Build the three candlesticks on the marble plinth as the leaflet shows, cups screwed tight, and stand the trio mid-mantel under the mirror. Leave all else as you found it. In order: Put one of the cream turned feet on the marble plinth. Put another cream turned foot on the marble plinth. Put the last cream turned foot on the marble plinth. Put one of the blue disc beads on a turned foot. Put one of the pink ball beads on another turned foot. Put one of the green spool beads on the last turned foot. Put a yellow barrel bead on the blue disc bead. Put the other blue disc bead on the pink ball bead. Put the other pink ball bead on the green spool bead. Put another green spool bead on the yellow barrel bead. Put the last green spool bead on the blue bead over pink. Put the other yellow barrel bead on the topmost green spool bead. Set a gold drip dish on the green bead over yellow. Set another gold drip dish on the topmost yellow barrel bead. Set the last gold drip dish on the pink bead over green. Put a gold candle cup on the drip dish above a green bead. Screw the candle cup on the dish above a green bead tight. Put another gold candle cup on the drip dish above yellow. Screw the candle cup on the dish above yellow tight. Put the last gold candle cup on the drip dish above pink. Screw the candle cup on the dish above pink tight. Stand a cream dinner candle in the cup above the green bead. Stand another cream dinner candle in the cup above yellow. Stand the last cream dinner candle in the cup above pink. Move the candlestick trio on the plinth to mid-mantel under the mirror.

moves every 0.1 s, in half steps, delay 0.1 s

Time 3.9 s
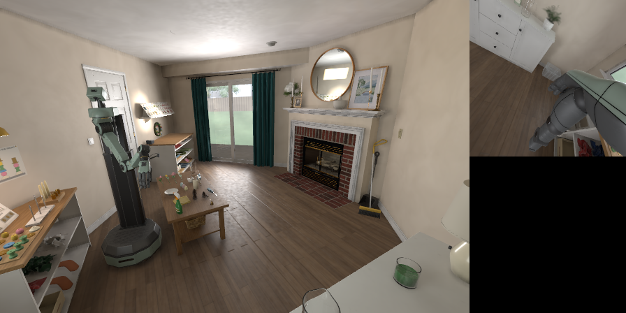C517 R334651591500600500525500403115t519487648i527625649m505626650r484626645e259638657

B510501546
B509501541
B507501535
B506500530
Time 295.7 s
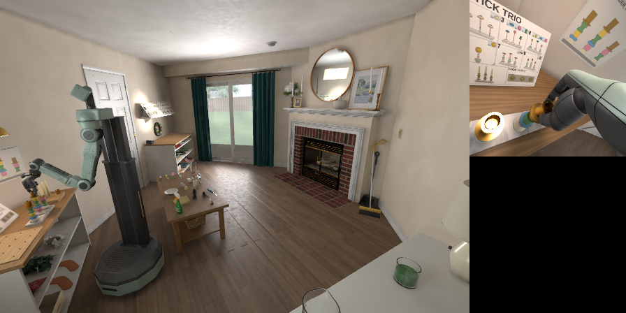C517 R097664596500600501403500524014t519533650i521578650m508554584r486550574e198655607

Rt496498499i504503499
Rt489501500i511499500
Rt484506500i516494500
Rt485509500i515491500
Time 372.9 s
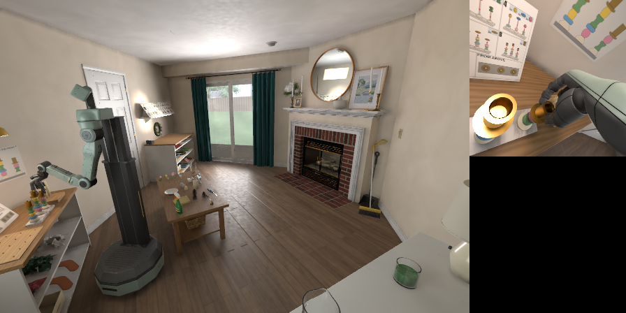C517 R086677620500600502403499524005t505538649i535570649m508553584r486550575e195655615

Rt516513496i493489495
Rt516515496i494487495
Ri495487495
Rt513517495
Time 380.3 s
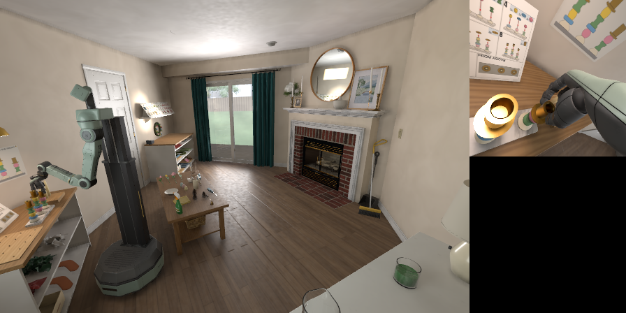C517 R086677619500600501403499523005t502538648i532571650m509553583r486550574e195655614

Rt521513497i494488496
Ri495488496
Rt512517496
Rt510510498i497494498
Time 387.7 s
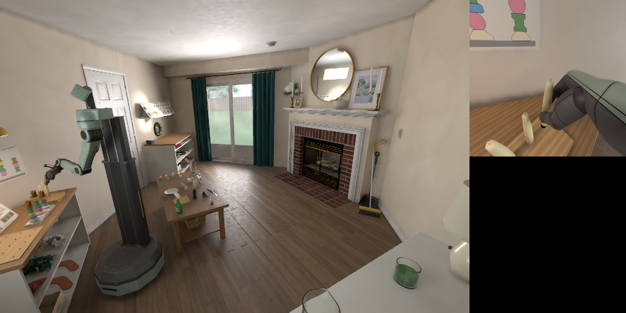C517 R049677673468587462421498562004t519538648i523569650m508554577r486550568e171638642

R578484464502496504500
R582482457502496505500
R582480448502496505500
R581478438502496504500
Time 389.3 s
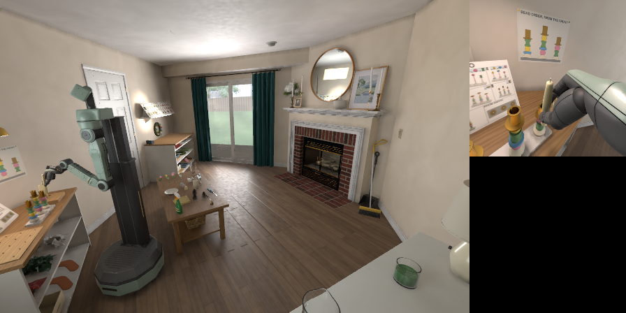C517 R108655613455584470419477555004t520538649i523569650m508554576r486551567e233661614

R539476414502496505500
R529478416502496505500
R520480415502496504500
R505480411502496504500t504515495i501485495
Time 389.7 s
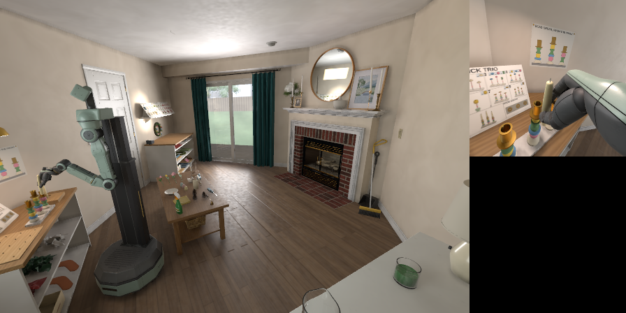C517 R117649595452583472420471553004t520538649i523569650m508554576r486551567e240660616

R489480406503496506500
R484486415504496505500
R485494434501496503500
R489506459499496502500
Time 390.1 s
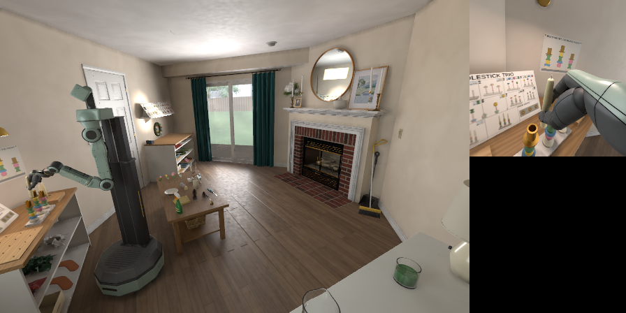C517 R116645576449582474420466550004t521539648i521570650m508554576r486551567e231661615

R495516481
R500514496
R500506500500500500500t501515496
hold
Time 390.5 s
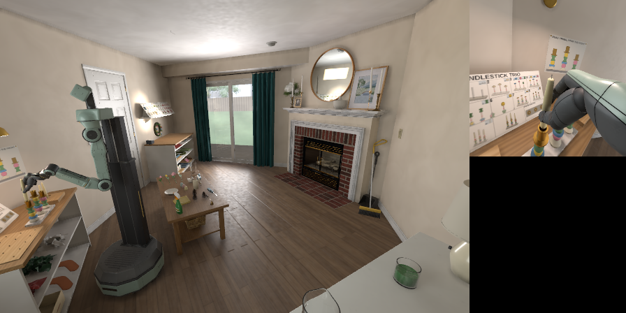C517 R114648570449581473420466549004t521539648i521570650m508554576r486551567e229661614

hold
hold
hold
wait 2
R501504498501500503500
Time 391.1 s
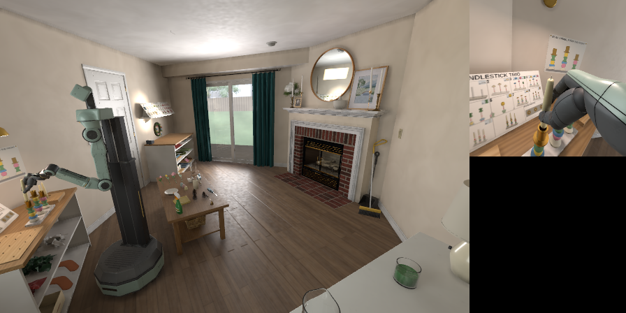C517 R114648570449581473420466549004t521539648i521570650m508554576r486551567e229661614

R502508497504500505500
R502510497504500505500
R502508497504500505500
R504506498
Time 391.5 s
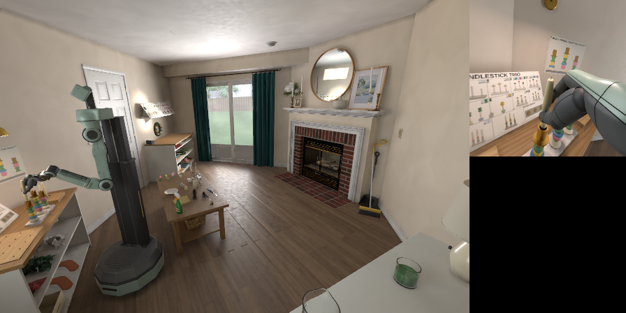C517 R114649570447581475421463548004t521539648i521570650m508554576r486551567e231661615

R504504498498500499500t501515496
R506502497498500496500
R505500498498500495500
R500500500495500493500
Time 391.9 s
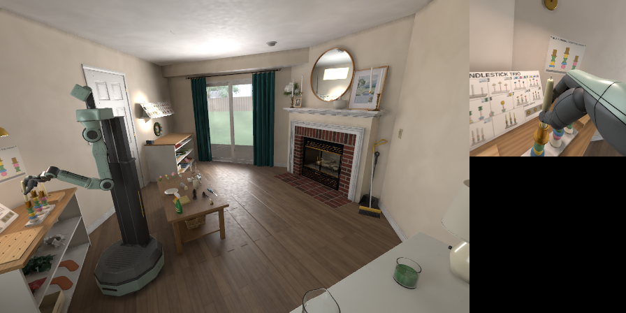C517 R115650569447581475421463548004t520539649i521570650m508554576r486551567e232661616

R494500503494500490500
R490500506495500488500
R489500507493500487500
R489502507493500489500
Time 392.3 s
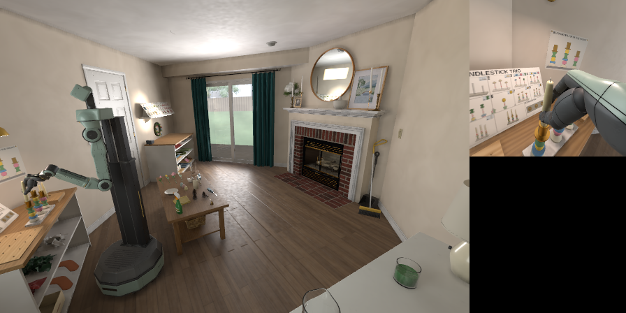C517 R114650570452583472418470550004t520538649i521570650m508554576r486551567e229661613

R490500506494500490500
R492500507494500490500
R492502507494500490500
R490502506494500490500
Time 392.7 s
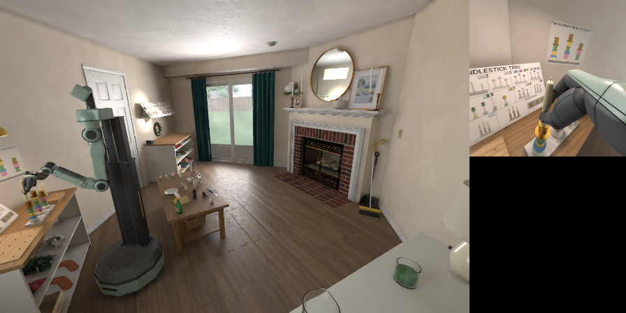C517 R112651571459585467416480551004t520539649i521570650m508554576r486551567e224660611

R489504507496500491500
R489504507496500491500
R490504506495500493500
R493504505495500493500
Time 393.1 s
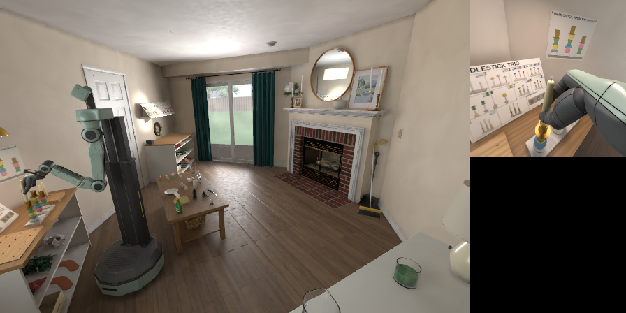C517 R110652572466587464415488551004t520539649i521570650m508554576r486551567e220660609

R494506506497500494500
R494508506498500496500
R495510504498502496500
R498510503
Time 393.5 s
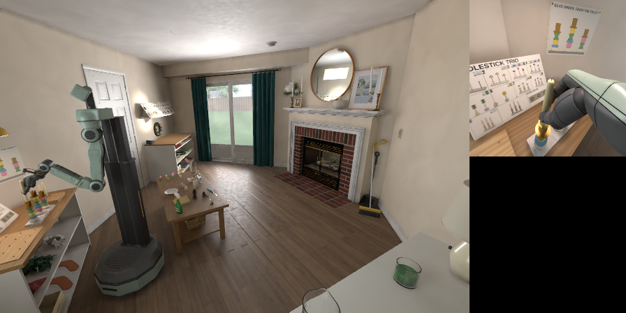C517 R109653573470587461415493551004t520539649i521570650m508554576r486551567e217660609

R499510502
R500510500t501515495
R500508500t500510497i502490497
R500504500t500502499i500497499
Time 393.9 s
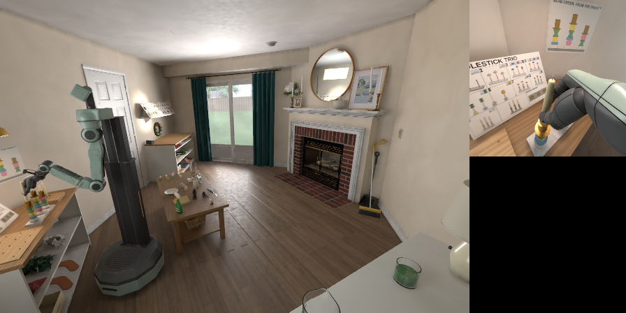C517 R108655574470587461415495552004t520539649i521570650m508554576r486551567e218660609

Rt500499500i500501500
hold
Rt500499500i500501500
hold
Rt500496500i499503499
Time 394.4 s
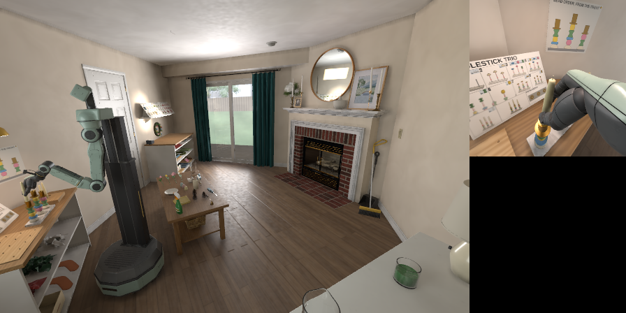C517 R108656574470587461415495552008t520537649i521572651m508554576r486551567e218660610

Rt500492500i499510499m500498504r500498504
Rt500491500i499512499m500499504r500497507
Rt500496500i499508500m500499509r500497508
Ri500502500m500500506r500499507
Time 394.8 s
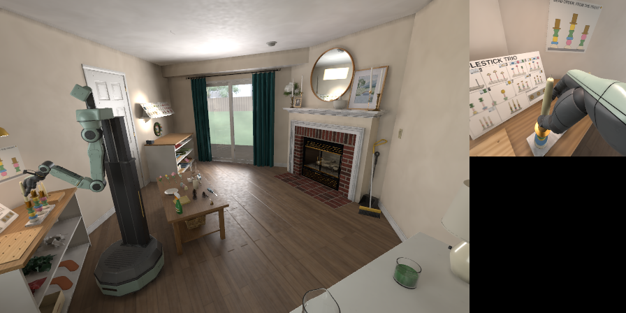C517 R108656574470587461415495552020t520528649i520582650m508553580r486549573e218660610

Rt500501500r500500505
Rt500501500i500499500m500500503
hold
Rm500500503
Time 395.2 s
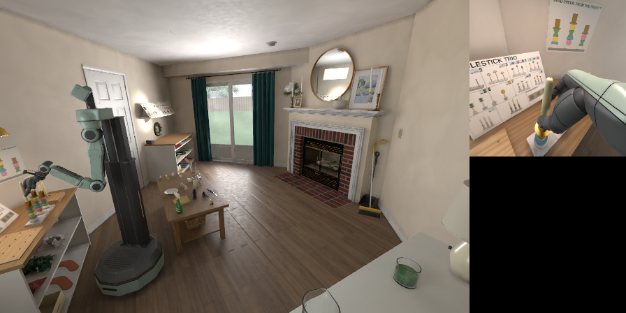C517 R108656574470587461415495552020t520529649i520583650m508552586r486548579e218660610

Rm500500503
hold
R501500503
R507496511
R514492524
R515488543
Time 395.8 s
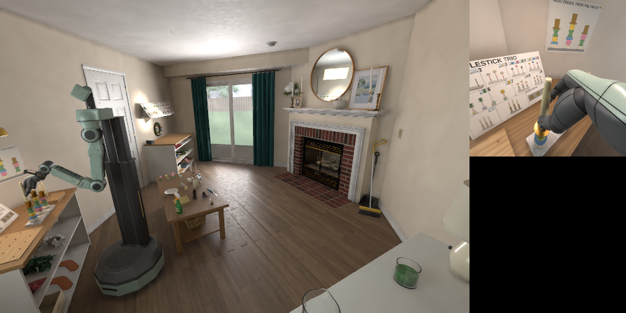C517 R109656575470587461415495552019t520529649i520583650m508552589r486548579e219660610

R506488559
R483492571
R461498581498502499500
R448504588499504497500
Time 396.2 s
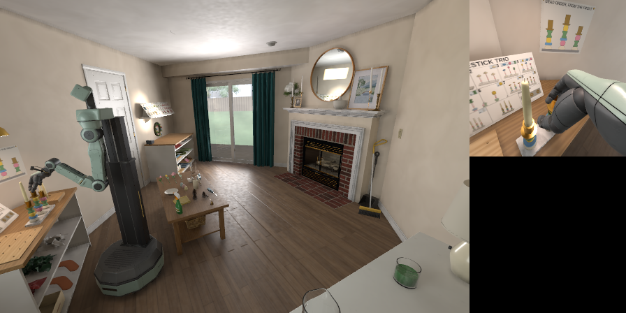C517 R110653587470587460415495552019t520529649i520583650m508552589r486548579e220660612

R446508591501504498500
R447516594500504500500
R450524593500504500500t500499500i500501500
R450532589500506500500
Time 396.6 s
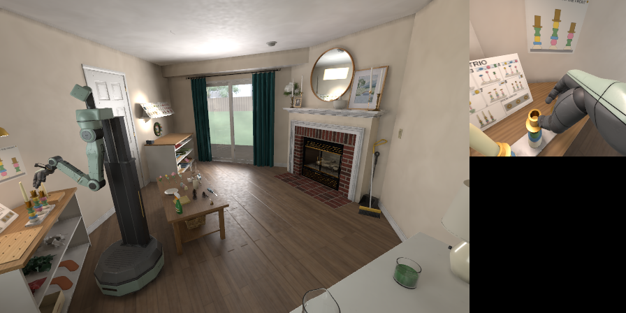C517 R098655607471587460416497554019t520529649i520583650m508552589r486548579e212659614

R449538586500506500500
R450542584
R452546585500504500500
R452548585500506500500
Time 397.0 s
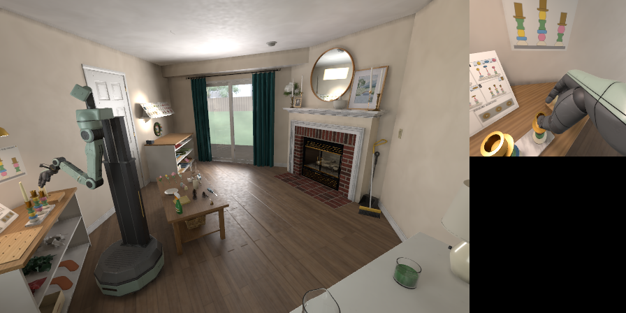C517 R087663626471587460417498556021t520528649i520584650m508552589r486548579e205658619

R453548584500506500500
R454548582500506500500
R451548583
R451548583501504498500
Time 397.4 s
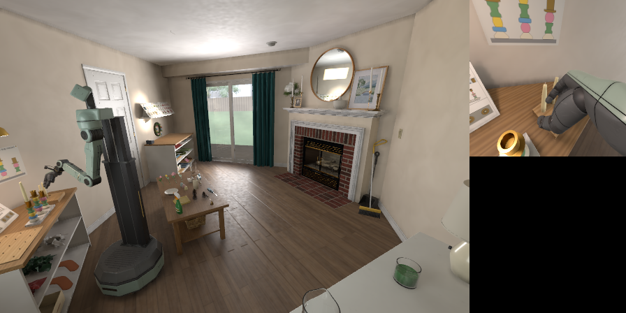C517 R076674645470586459419499558021t520528649i520584650m508552589r486548579e197655626

R451548583501506498500
R452546581
R455544571502504501500
R458538545502504501500
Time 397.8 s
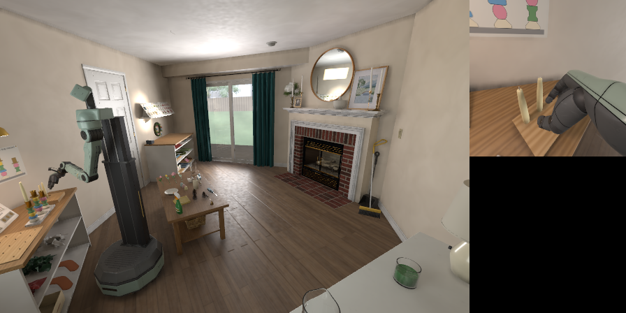C517 R065684663470587460420501560021t520528649i520584650m508552589r486548579e186649635

R463532520502504501500
R470520497
R479512484
hold
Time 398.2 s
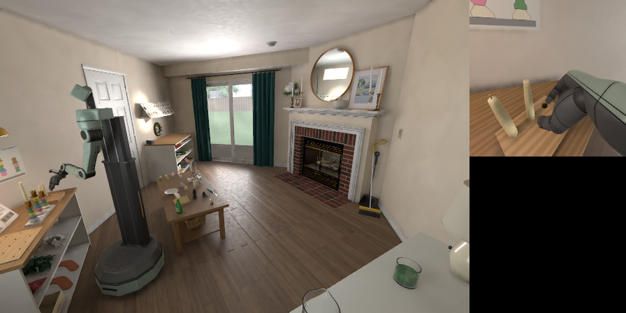C517 R057691670470586460421501561021t520528649i520584650m508552589r486548579e178643639

hold
hold
hold
R499500497
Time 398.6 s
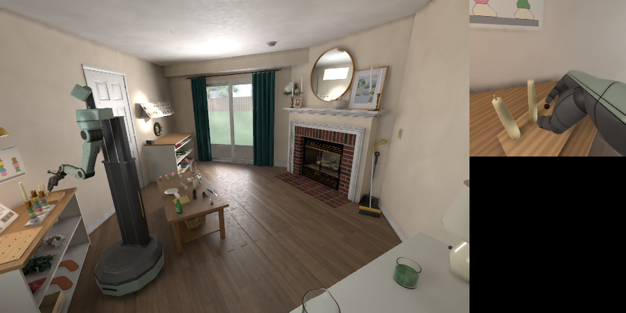C517 R056691669469587461421500562021t520528649i520584650m508552589r486548579e178643638

hold
hold
R495504493
R488506484
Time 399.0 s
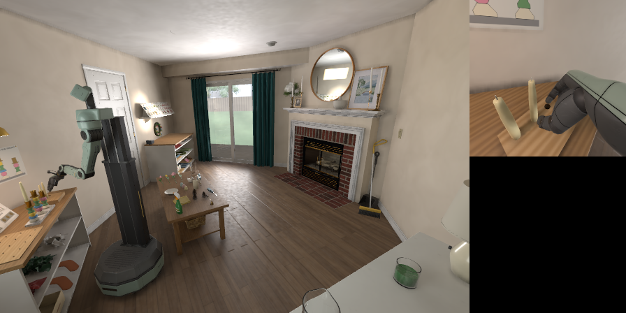C517 R056692668469587461421500562021t520528649i520584650m508552589r486548579e178643638

R482508476
R478510474
R482510478
R487504486
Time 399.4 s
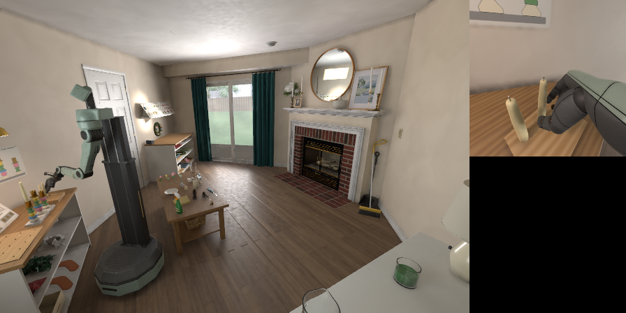C517 R052694663469587461421500561021t520528649i520584650m508552589r486548579e175642637

R495500493
hold
hold
Rt500502500
Rt500505500i500496500
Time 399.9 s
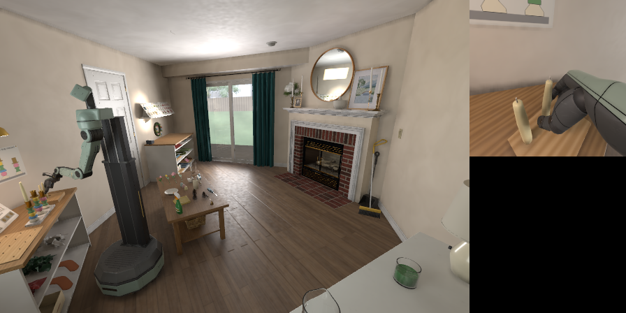C517 R051694662469587461421500562021t520528649i520584650m508552589r486548579e174642636

hold
Rt500504500i500496500
Rt499504500i500496500
Ri500496500
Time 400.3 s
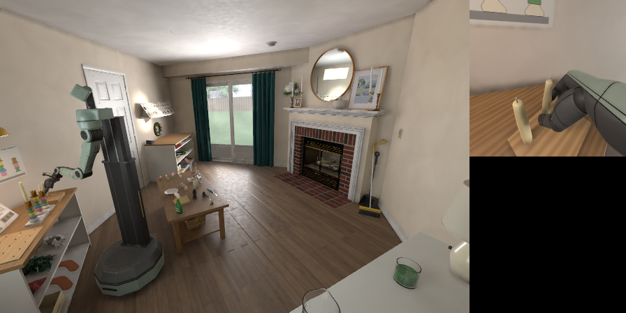C517 R051694662469587461421500562013t520534649i520580650m508552589r486548579e174642636

Rt500504500i501496500
Rt500504500i500496500
Rt500504500i500496500
Rt500504500i500496500
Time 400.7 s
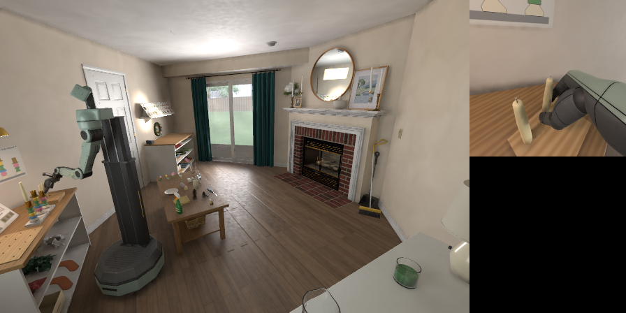C517 R051694662469587461421500562006t520538649i521575650m508552589r486548579e174642636

Rt500501500i500499500
Rt501505498i501495498m500500499r500500499
Rt501510497i502490497m500499496r500500497
Rt501513496i502487496r500500496
Rm500500496r500500496
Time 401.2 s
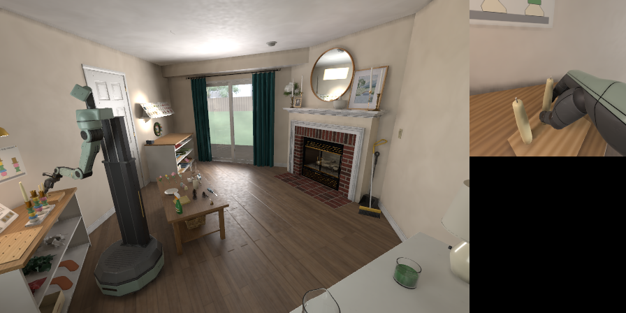C517 R051694662469587461421500562004t520540648i521573650m508552588r486548578e174642636

R500488500t501514496i502488496m500500496r500500497
R500478500m500500496r500500497
R502468501t502514496i502487496m500500496r500501497
R502460501m500500496r500501497
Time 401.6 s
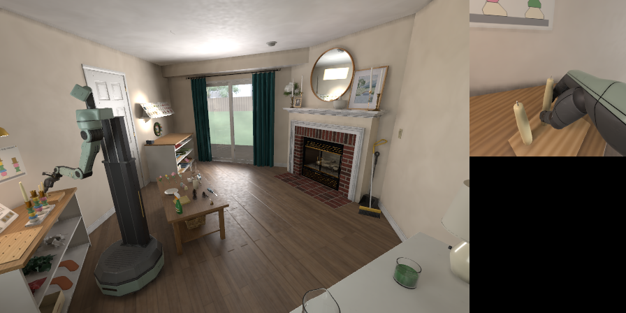C517 R051692662469587461421500562002t519541648i522572650m508552582r486548573e174642636

R501446498m500500496r500501497
R507436495r500501497
R525434484501498503500m500501498r500501498
R546436471504498505500
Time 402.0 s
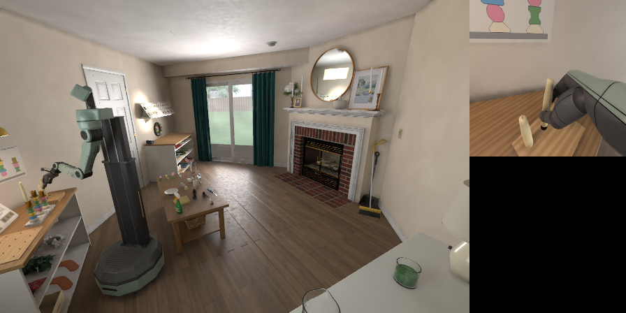C517 R052681661469587461421500562002t519541648i521572650m509552578r486550569e175642636

R563442462504496505500m500502499r500502499
R570446457503496506500
R574446455505496507500
R578444452505494507500
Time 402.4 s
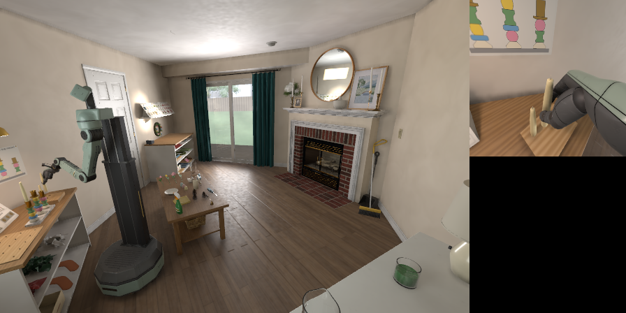C517 R064667654465586464421494561003t519541648i521572650m509554576r486552568e186650631

R579444450505494507500
R578444448505494507500
R575446441505494507500
R569448431504494509500
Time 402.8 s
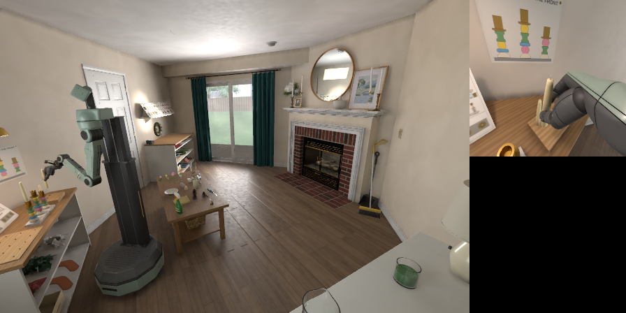C517 R081655644460586467420485558004t519541648i521572650m509554576r486552567e200656624

R560454422504494509500
R553458415505496507500
R543464407505496507500
R536470401505494507500
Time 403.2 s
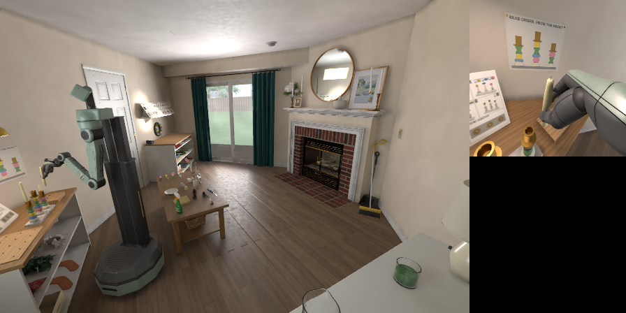C517 R094644627455584470420477555004t519541648i521572650m509554576r486552567e211659618

R529474397505494507500
R523476398505494507500
R519482410503496506500
R515490428503496506500
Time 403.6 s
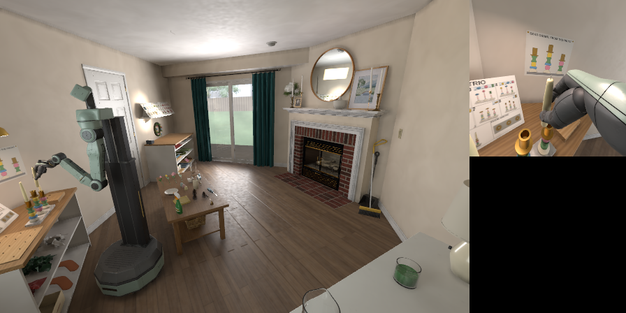C517 R101637606451583472420469551004t519541648i521572650m509554576r486552567e218660613

R510502453
R506514478
R502516492
R501508498
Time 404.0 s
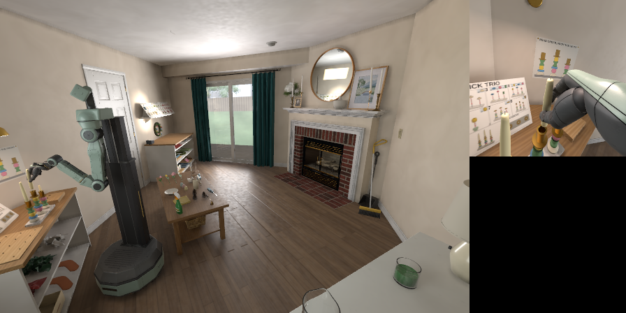C517 R103638595449582473420466549004t519541648i521572650m509554576r486552567e221660612

hold
hold
hold
Rt503514496
R501504498501500503500
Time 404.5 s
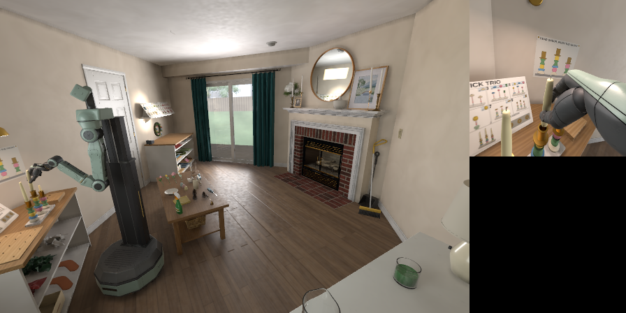C517 R103639594449582473420466549004t519541648i521572650m509554576r486552567e222660612

R502506497
R504510498502500501500
R502510497502500501500
R503508495501500503500
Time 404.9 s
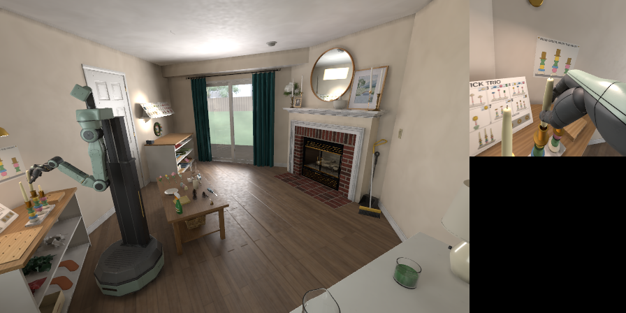C517 R103640594448581473420465549004t520541648i521572650m509554576r486552567e224661613

R505506496
R506502497499500497500
R506502497
R503500499496500495500
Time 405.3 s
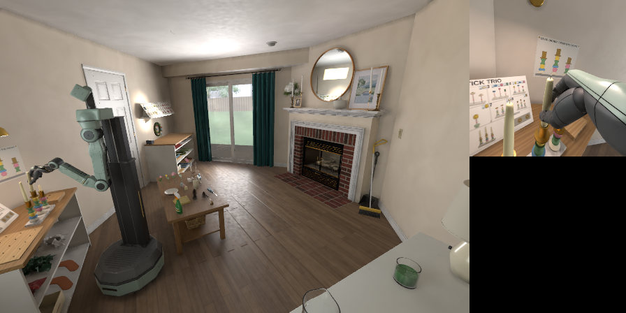C517 R104641593448581474420465549004t520541648i521572650m509554576r486552567e226661613

R500500500495500493500
R494500503494500490500
R490500506493500487500
R490500506493500487500
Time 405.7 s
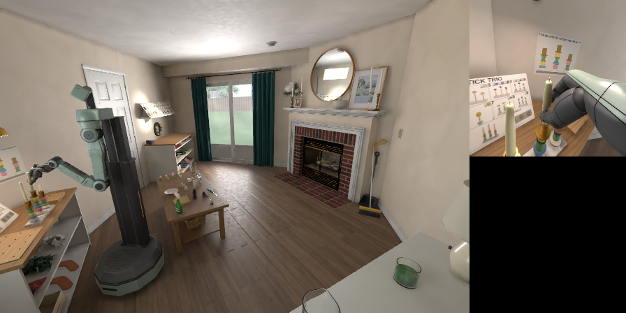C517 R104641593452583471419470550004t520541648i522572650m509554576r486552567e222660612

R490500506493500487500
R490502506494500490500
R492502507494500490500
R492502507494500490500
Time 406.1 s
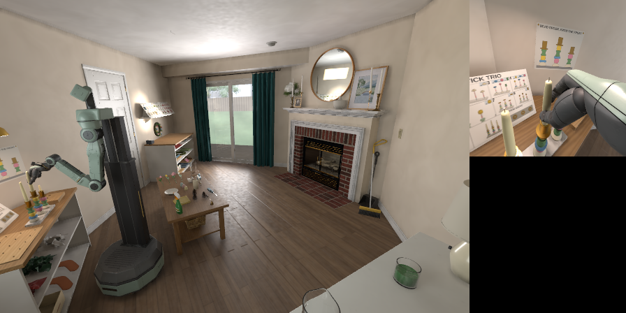C517 R102642594459585467417480551004t520541648i522572650m509554576r486552567e215660611

R490502506496500491500
R490502506496500491500
R490502506493500492500
R490504506493500492500
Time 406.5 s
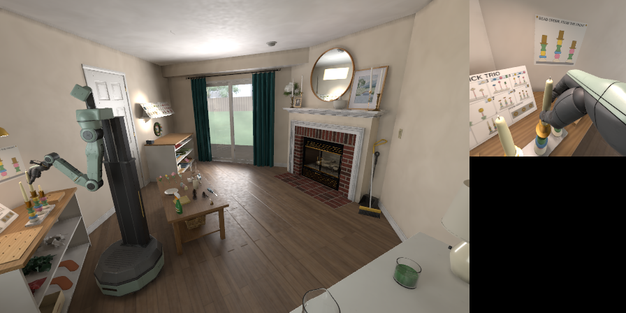C517 R100642595465586463415488552004t520541648i522572650m509554576r486552567e209659611

R492504507495500493500
R493504508497500494500
R494506506
R494506506499500497500
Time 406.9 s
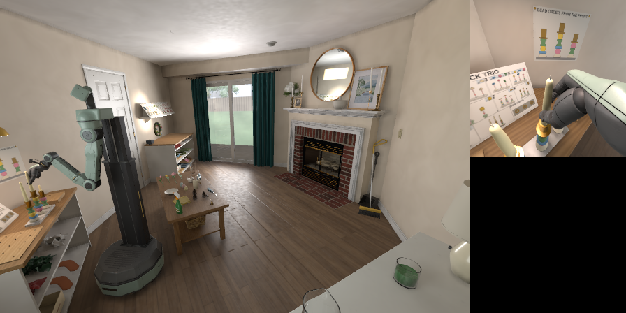C517 R098643597470586460415495552004t520541648i522572650m509554576r486552567e205658612

R495508504498500496500
R496508502
R499510502
R500510500
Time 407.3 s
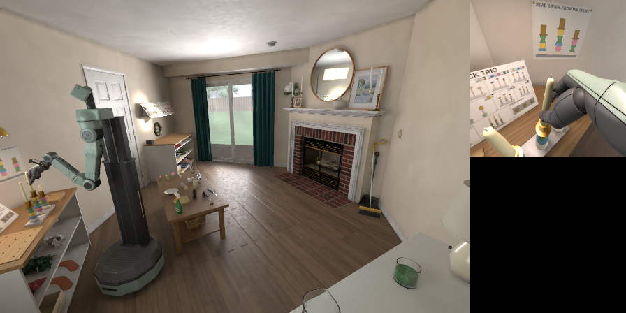C517 R097645598472587458415497552004t521541648i521572650m509554576r486552567e204658612

R500508500t501510497i501491497
R500504500t500503499i500497499
R500502500t500499500i500501500
hold
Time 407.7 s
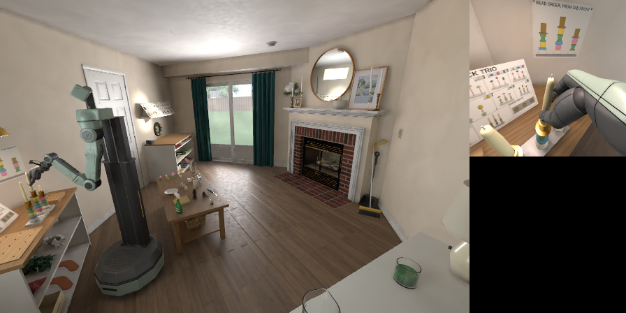C517 R097647598472587459415497552005t520540648i521573650m509554576r486552567e205658612

Rt500499500i500501500
Rt500499500i500501500
Rt500497500i500503500
Rt500492500i499507500m500500502r500498504
Rt500492500i499507500m500498508r500499506
Rt499495500m500499505r500499506
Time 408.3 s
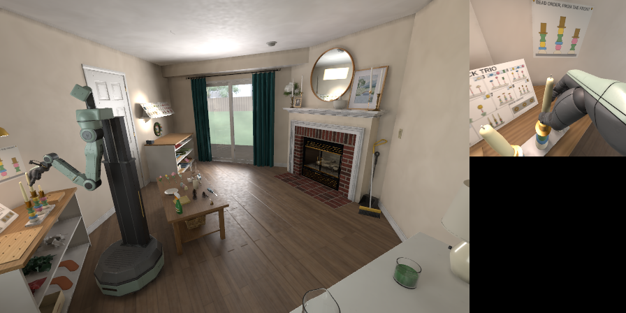C517 R097647598472587459415497552012t520535649i521578650m509554577r486551568e205658612

Rt499498500m499500504r500499506
Rm499500503r500498505
Rr500498504
Rm500500503r500499503
